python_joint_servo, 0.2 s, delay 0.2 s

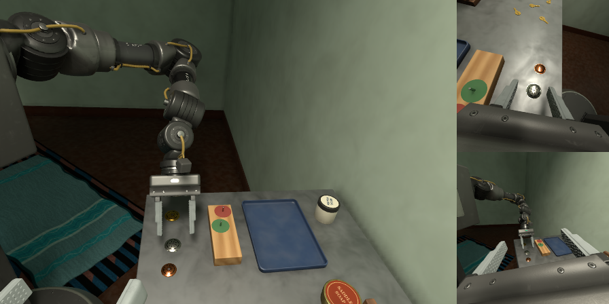R joints 70 33 -61 93 -42 45 -135, 514 -19 1096, -30 95 -7, 90 31 31, 110. L joints 48 76 -74 134 -31 -18 -108, 408 268 843, 42 -55 -72, -80 -59 -2, 59. Torso joints 686. Camera 674 -83 1339, -35 77 -54, 88 47 10
right.servo_j([1.228, 0.571, -1.057, 1.618, -0.732, 0.792, -2.360])
right.gripper.move(0.110)
left.servo_j([0.833, 1.328, -1.287, 2.345, -0.543, -0.318, -1.877])
left.gripper.move(0.059)
torso.move(0.686)

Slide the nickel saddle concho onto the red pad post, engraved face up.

right.servo_j([1.229, 0.571, -1.056, 1.617, -0.732, 0.793, -2.359])
left.servo_j([0.872, 1.288, -1.341, 2.308, -0.569, -0.297, -1.889])
